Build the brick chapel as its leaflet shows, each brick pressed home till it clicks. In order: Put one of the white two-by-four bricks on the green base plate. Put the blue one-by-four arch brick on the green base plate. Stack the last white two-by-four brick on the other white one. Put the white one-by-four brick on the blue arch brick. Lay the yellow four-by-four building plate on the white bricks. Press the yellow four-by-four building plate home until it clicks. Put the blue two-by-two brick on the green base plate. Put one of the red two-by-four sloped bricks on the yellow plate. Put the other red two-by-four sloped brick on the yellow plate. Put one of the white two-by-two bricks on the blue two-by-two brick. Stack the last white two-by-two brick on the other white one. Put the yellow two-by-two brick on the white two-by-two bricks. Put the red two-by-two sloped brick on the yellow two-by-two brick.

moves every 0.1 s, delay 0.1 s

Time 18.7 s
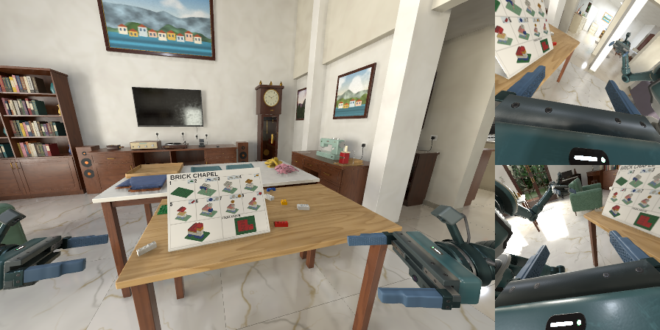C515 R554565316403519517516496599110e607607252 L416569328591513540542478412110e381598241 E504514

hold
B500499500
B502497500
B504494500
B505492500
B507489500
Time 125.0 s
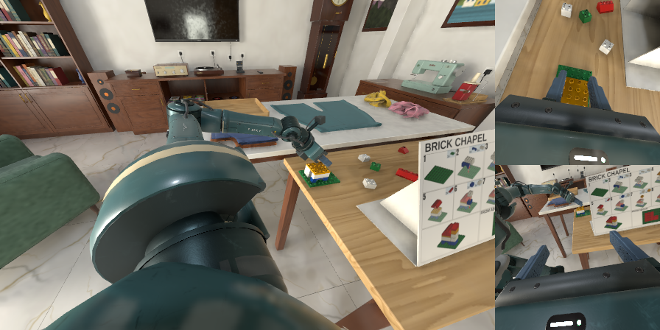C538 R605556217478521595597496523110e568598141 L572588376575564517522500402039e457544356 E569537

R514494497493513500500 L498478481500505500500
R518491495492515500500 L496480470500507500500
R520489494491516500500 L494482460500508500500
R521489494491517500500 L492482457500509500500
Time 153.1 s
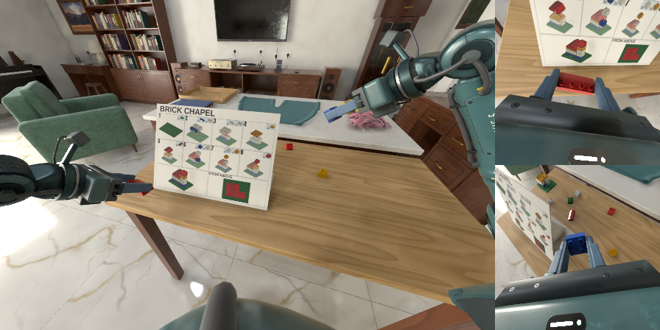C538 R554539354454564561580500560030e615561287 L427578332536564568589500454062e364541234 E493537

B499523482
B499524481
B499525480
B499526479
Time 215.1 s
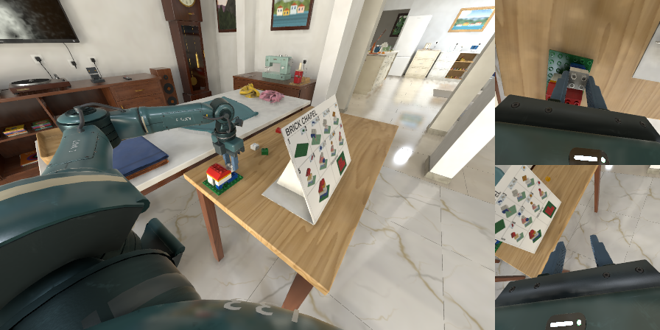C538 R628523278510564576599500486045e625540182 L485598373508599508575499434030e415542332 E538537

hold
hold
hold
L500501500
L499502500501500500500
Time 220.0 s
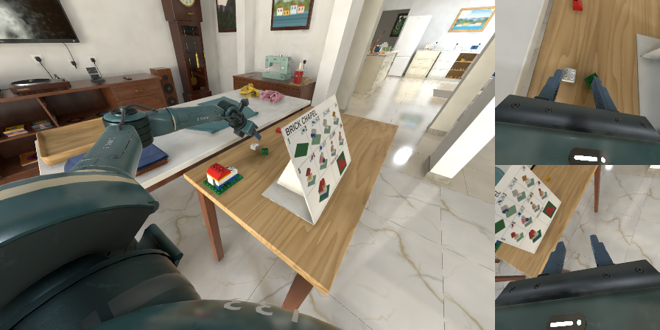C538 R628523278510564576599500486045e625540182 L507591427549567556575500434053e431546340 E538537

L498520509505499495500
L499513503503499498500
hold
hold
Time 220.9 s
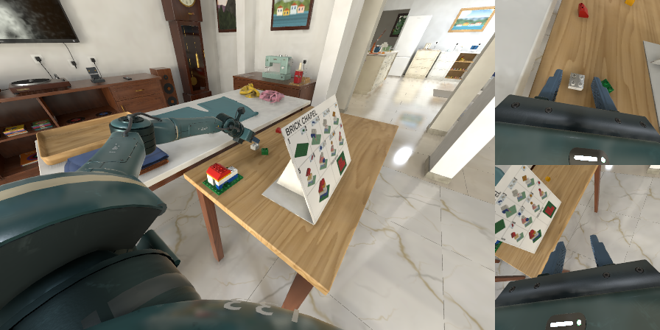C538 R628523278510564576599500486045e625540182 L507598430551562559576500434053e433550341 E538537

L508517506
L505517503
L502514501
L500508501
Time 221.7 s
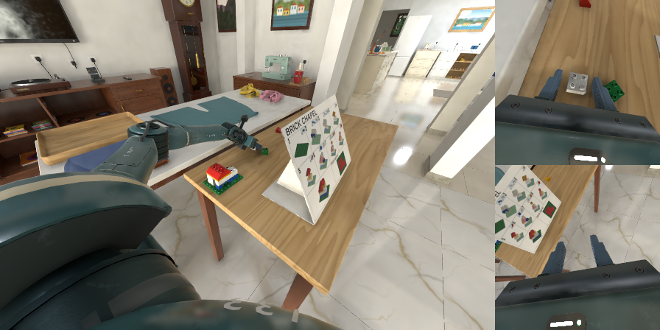C538 R628523278510564576599500486045e625540182 L509606432551562559575500434053e438553342 E538537

L500500500
hold
hold
hold
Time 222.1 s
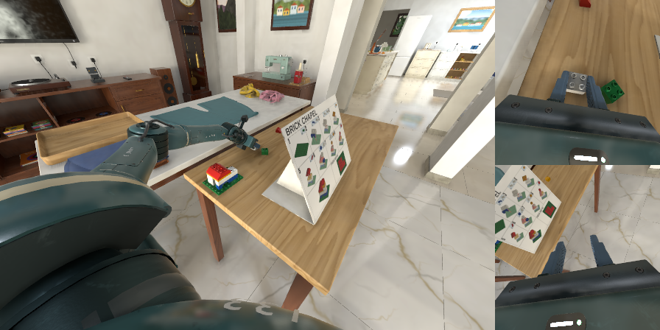C538 R628523278510564576599500486045e625540182 L509606432551562559575500434030e438553342 E538537

hold
hold
L500491500
L500479499
L498468495
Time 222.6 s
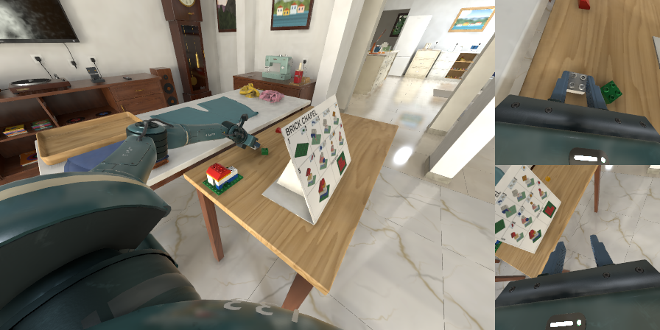C538 R628523278510564576599500486045e625540182 L509602432551562559575500434030e436552341 E538537

L495465488
L488473476501500499500
L484483463501501499500
L488490453501503499500
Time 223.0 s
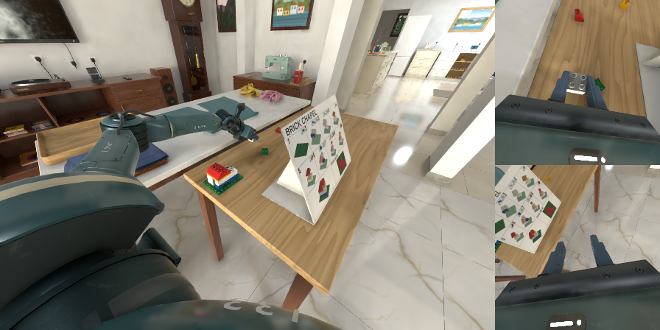C538 R628523278510564576599500486045e625540182 L505590422552561560575501434030e423546337 E538537

L493494446501505500500
L493496446501505500500
L490496447500504500500
L482495450498501500500
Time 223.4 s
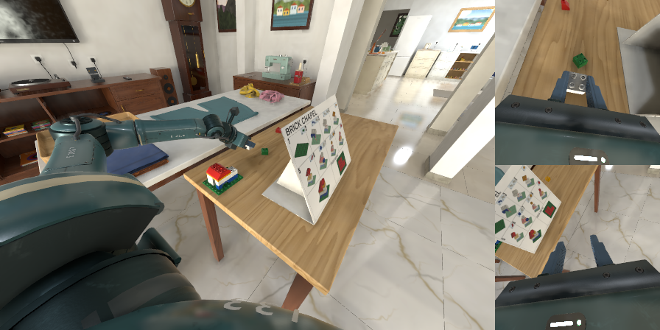C538 R628523278510564576599500486045e625540182 L501588398555560558571502430030e408545326 E538537

L474495453498498500500
L471500457498497501500
L472506463498497501500
L481513475498498500500
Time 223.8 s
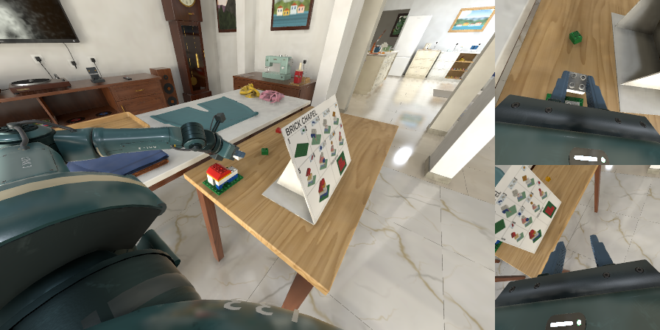C538 R628523278510564576599500486045e625540182 L489587380552561559574501433030e395543312 E538537

L490516486
L496512495499499500500
hold
hold
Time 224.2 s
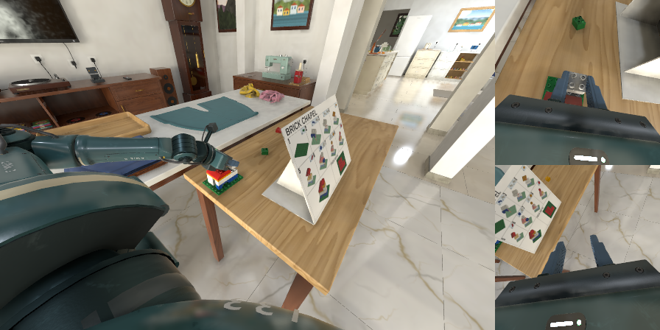C538 R628523278510564576599500486045e625540182 L486592376552562559575500434030e393542309 E538537

hold
Re501500500 L498502499501500500500e498504497
L496505497
L497505498
L499505499
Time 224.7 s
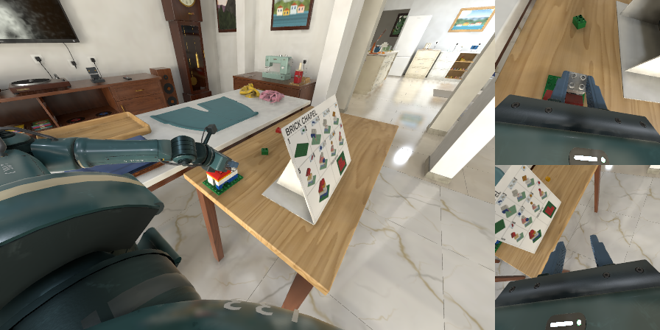C538 R628523278510564576599500486045e625540182 L486593375552561559575500434030e392543308 E538537

L500504500
L500504500
L500505500500500501500
L500507500
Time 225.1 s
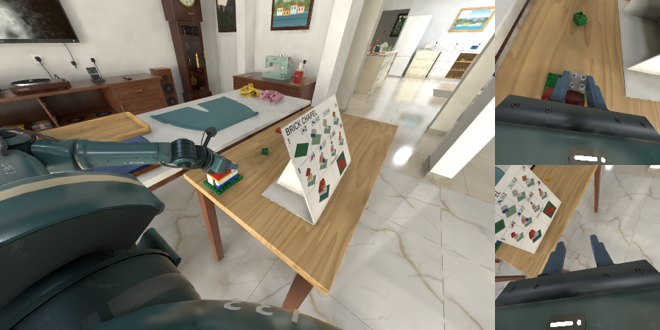C538 R628523278510564576599500486045e625540182 L486595375552561560575501434030e393543309 E538537

L500511500498500501500
L500514500
L499513500498500502500
L499515500
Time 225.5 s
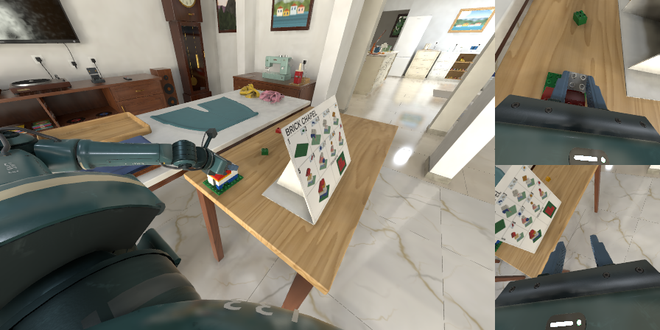C538 R628523278510564576599500486045e625540182 L486596376552561560575501434030e393543310 E538537

hold
L499514500497500502500
L499510500498500502500
L499505500498500501500
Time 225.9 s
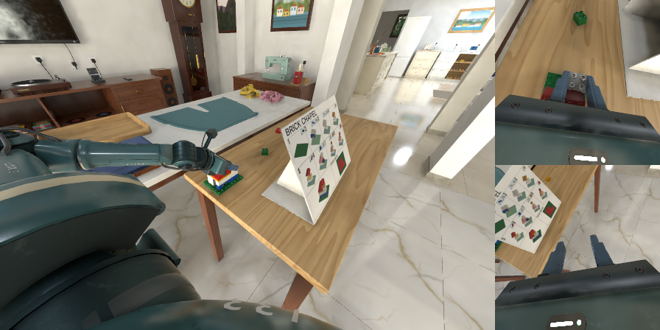C538 R628523278510564576599500486045e625540182 L486596376552561560575501434030e393543310 E538537

L499501500499500501500
L499496500
L500495500500500500500
hold
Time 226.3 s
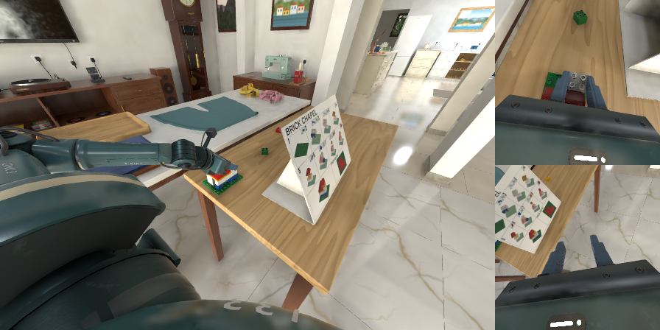C538 R628523278510564576599500486045e625540182 L485595375552562559575501434030e392543308 E538537

hold
hold
hold
L500502500
L500503500500499500515
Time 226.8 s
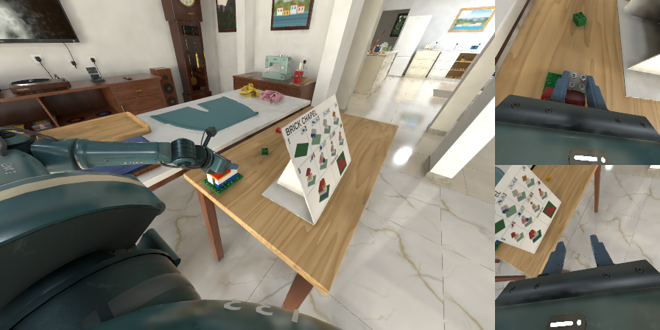C538 R628523278510564576599500486045e625540182 L485595375552561560575501434030e392543309 E538537

L500503500
hold
hold
hold
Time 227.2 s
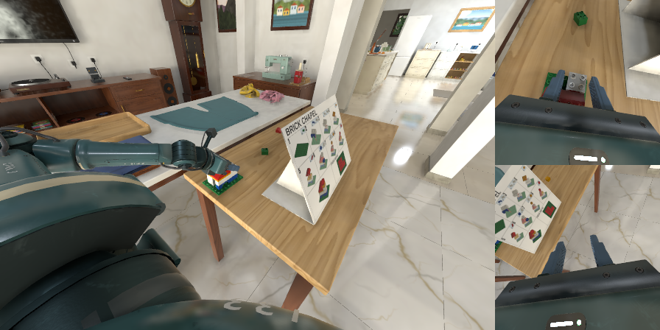C538 R628523278510564576599500486045e625540182 L485595375552561560575501434045e393543309 E538537

hold
L500491500
L499479501
L494467505500496500500
L487460510500491500500
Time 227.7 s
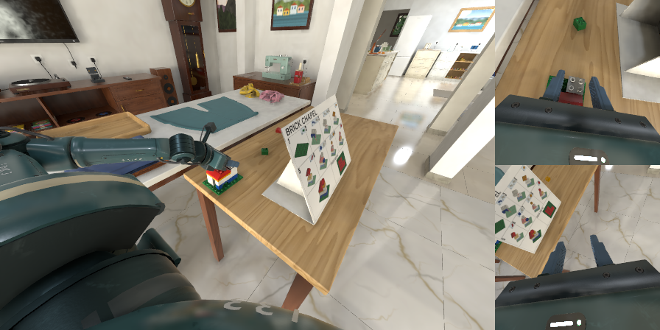C538 R628523278510564576599500486045e625540182 L484587376550561561577501436045e392543307 E538537

L477461517500488500500
L468467524500487500500
L462472529500486500500
L459475531500486500500e497502496
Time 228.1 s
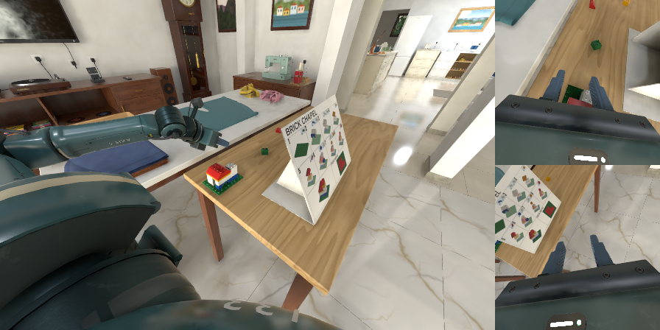C538 R628523278510564576599500486045e625540182 L471572385537561569588500452045e390542304 E538537

L459477530500486501500e498503498
L458477530500486500500e501502502
L459476530500486500500e502501504
L459477530500485501500
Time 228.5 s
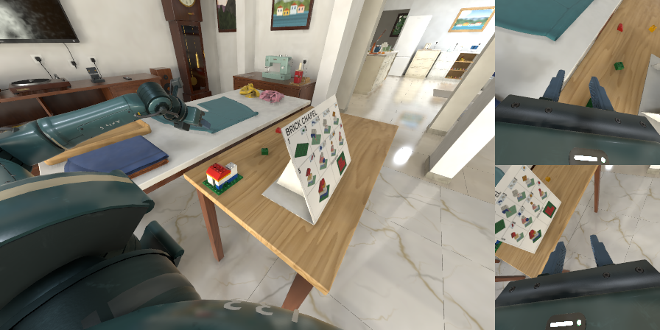C538 R628523278510564576599500486045e625540182 L452561398522562575596500472045e390543304 E538537

L459477530501485501500
L459477530501486500500
L459477529500486500500
L459477529500486500500
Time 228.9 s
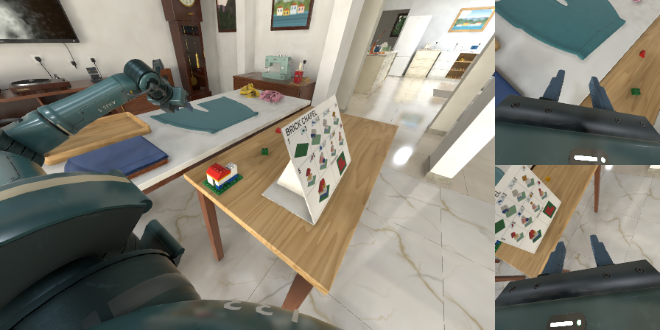C538 R628523278510564576599500486045e625540182 L434551411505562578600500494045e393542309 E538537

L458476529501486501500
L458476529501486501500
L460477528501485500500
L464479525501486501500
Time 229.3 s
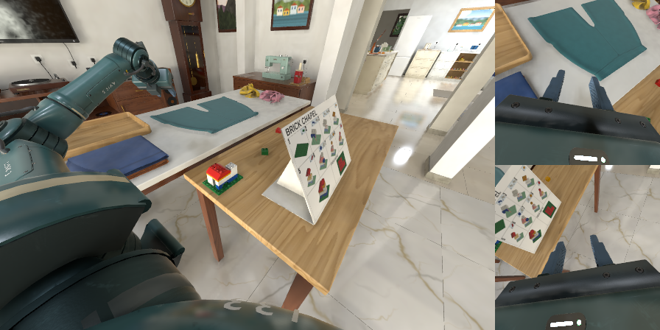C538 R628523278510564576599500486045e625540182 L415541423489562577599499515045e399541318 E538537

L473485518501488501500
L484491510500491501500
L493495505
L498498502501499500500
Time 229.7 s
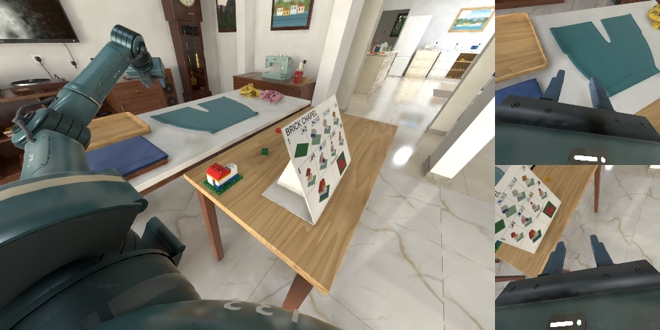C538 R628523278510564576599500486045e625540182 L407537429478562575596500528045e405539324 E538537

hold
hold
hold
B500499501
B501496503
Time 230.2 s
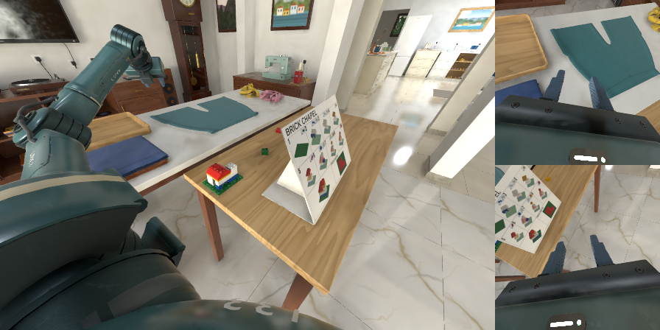C538 R628523278510564576599500486045e625540182 L407536429478562576596500528045e405540323 E538537

B501492506
B502488509
B502485511
B503482513
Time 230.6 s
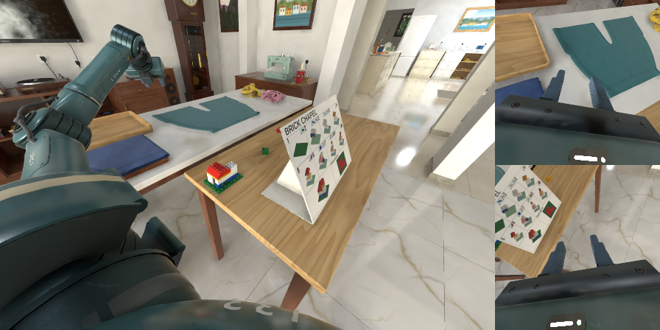C538 R628523278510564576599500486045e626540182 L407536429478562576596500528045e405540323 E538537

B504479515
B504476517
B504474519
B505472520
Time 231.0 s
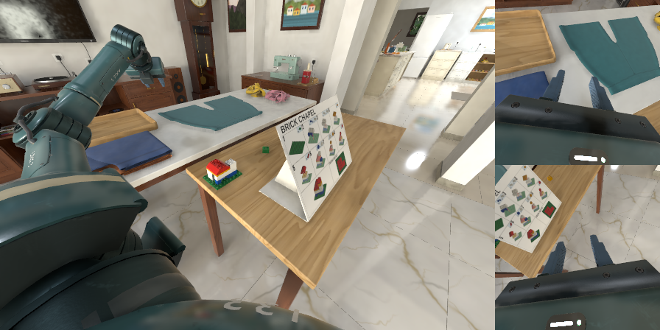C538 R628523278510564576599500486045e626540182 L407536429478562576596500528045e405540322 E538537

B506470522
B506468523
B506466524
B506464526
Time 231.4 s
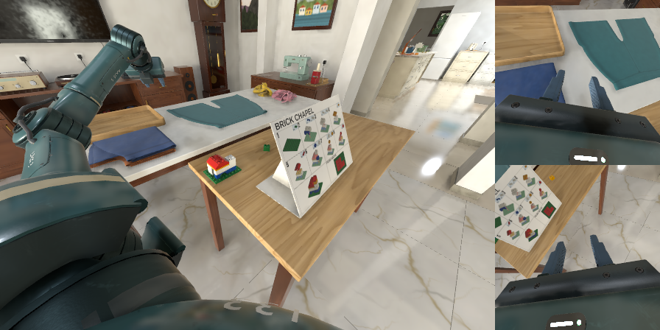C538 R628523278510564576599500486045e627540182 L407536429478562576596500528045e406540322 E538537

B506464527
B507462527
B507462527
B507462527
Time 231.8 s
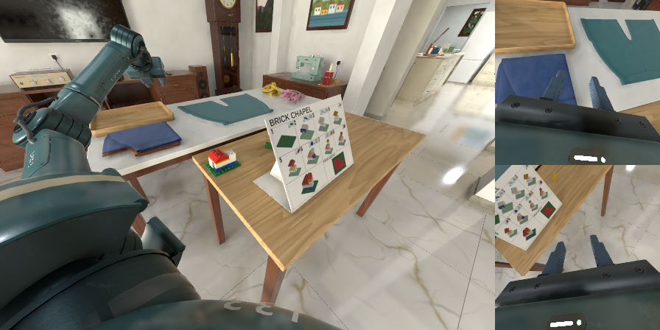C538 R628523278510564576599500486045e627540182 L407536429478562576596500528045e406540322 E538537

B507462528
B507462528
B507463527
B506464526
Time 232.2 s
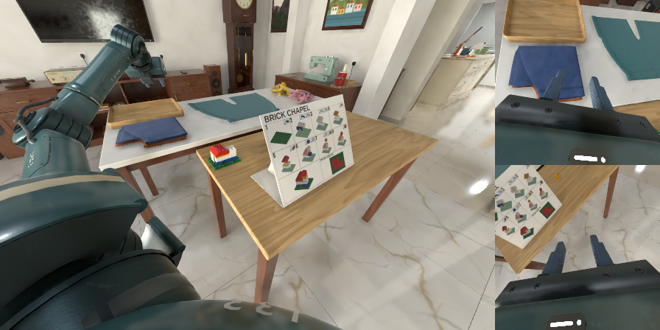C538 R628523278510564576599500486045e627540182 L407536429478562576596500528045e406540322 E538537

B506465525
B506466525
B506468523
B505470522
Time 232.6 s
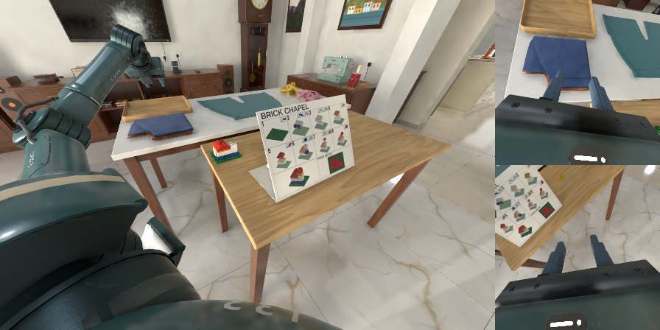C538 R628523278510564576599500486045e626540182 L407536429478562576596500528045e405540322 E538537

B505472520
B504475518
B504478516
B503481514
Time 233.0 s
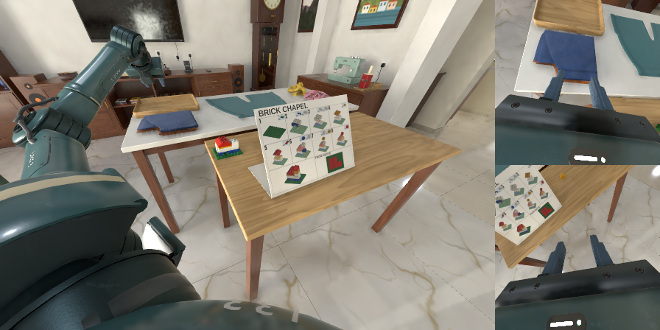C538 R628523278510564576599500486045e626540182 L407536429478562576596500528045e405540323 E538537

B503483512
B502486510
B502490508
B501493505
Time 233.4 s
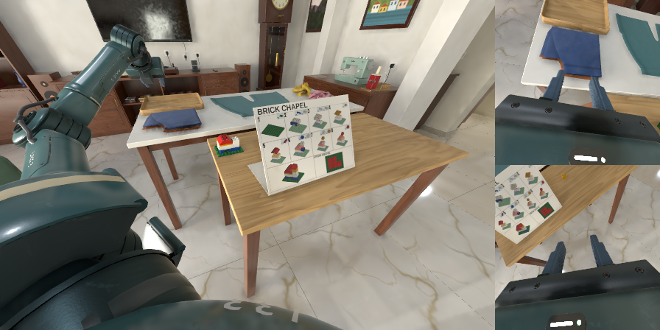C538 R628523278510564576599500486045e625540182 L407536429478562576596500528045e405540323 E538537

B501496503
hold
B503498499
B506495498
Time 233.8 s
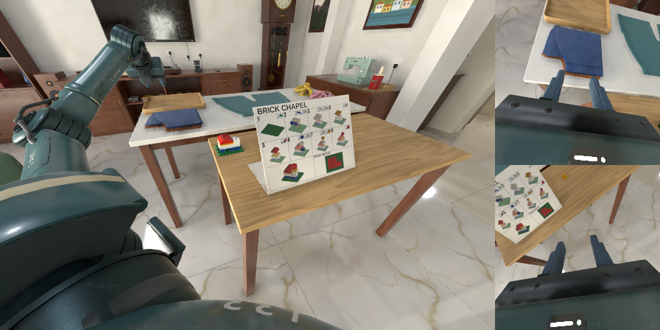C538 R628523278510564576599500486045e625540182 L407536429478562576596500528045e405540324 E538537

B509492498
B512489498
B516486498
B519484497
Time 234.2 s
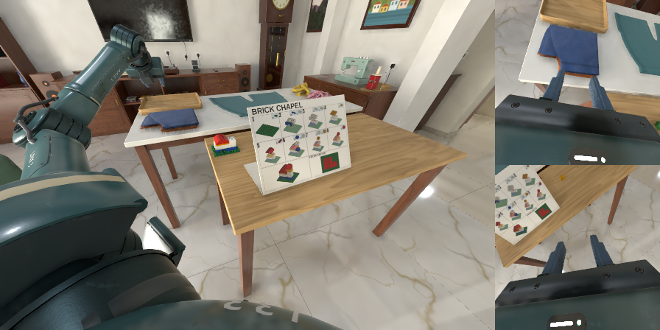C538 R628523278511564576599500486045e626540182 L407536429478562576596500528045e406540324 E538537

B522482496
B524479495
B527477495
B530475495
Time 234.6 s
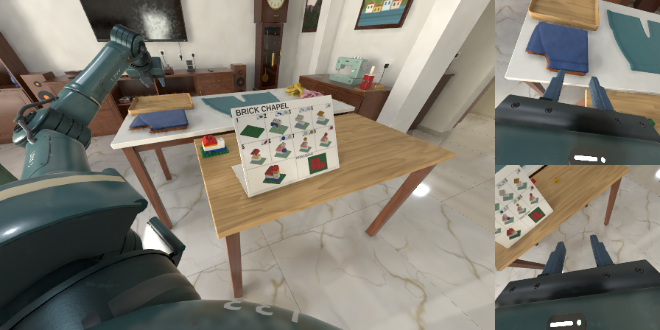C538 R628523278511564576599500486045e627540182 L407536429478562576596500528045e407540324 E538537

B533473494
B534471493
B536469493
B538467493
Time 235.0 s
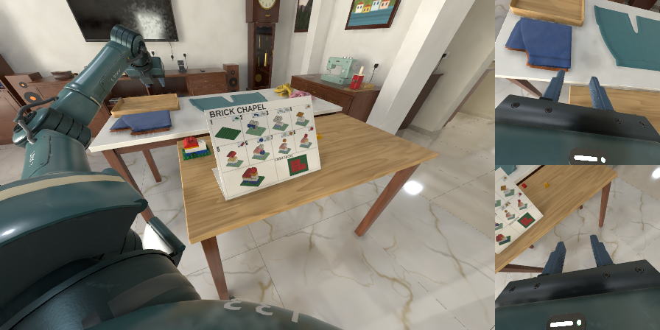C538 R628523278510564576599500486045e627540182 L407536429478562576596500528045e408540324 E538537

B540466493
B542465492
B543464492
B545462492
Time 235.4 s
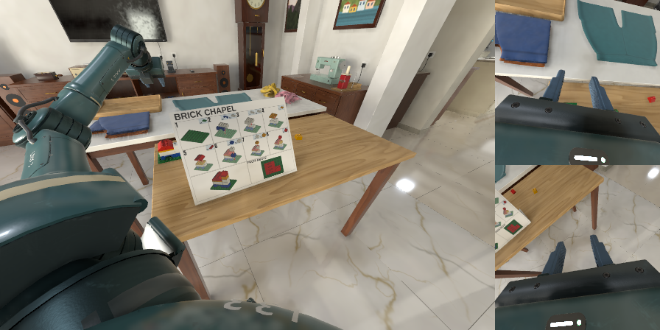C538 R628523278510564576599500486045e628540182 L407536429478562576596500528045e409540325 E538537

B545462492
B546461491
B546460491
B546461492
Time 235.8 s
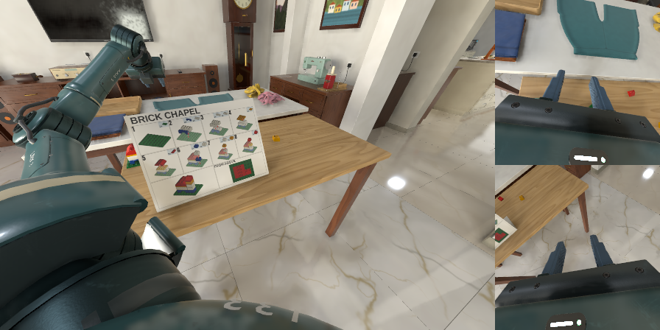C538 R628523278510564576599500486045e628540182 L407536429478562576596500528045e408540324 E538537

B546461492
B546461492
B545461491
B545461491
